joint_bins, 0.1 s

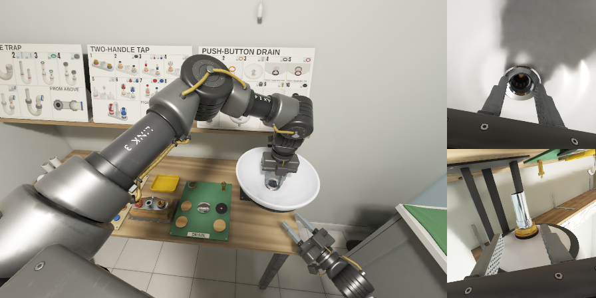R joints 6 34 -39 107 -9 5 30, 493 -92 893, 62 79 0, -79 62 0, 56. L joints 107 -6 -119 74 -65 25 7, 565 1 990, 0 0 -100, 27 -96 0, 40. Torso joints 763. Base. Head 21 40. Camera 130 31 1469, 72 28 -64, 36 -93 0

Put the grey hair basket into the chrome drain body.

128 128 128 128 128 128 128 129 134 133 132 136 125 128 130 92 128 128 128 128 128 128
